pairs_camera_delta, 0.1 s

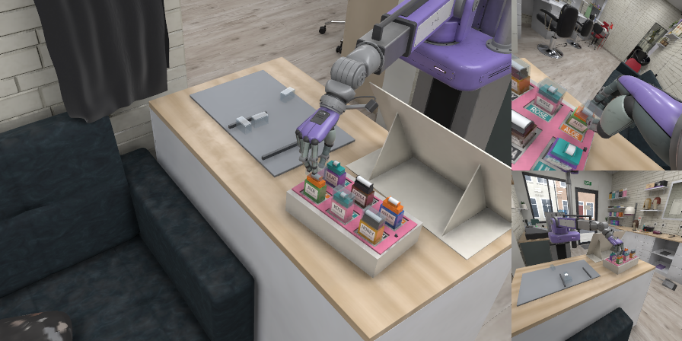R 146 -12 1284, -2 88 47, -71 32 -62, 20, tips 15 30 122, 24 66 123, 7 65 123, -8 28 68, -17 31 59. Base. Camera 1869, 1 -76 -65

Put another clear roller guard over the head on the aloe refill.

position x=-3 y=+2 z=-2 grip=-15 thumb thumb_x=+0 thumb_y=+8 thumb_z=-2 index index_x=+0 index_y=-4 index_z=-1 middle middle_x=+0 middle_y=-5 middle_z=-2 ring ring_x=+0 ring_y=+0 ring_z=-1 little little_x=+1 little_y=+0 little_z=+1 | base forward=+0 left=+0 turn_left=+0.0
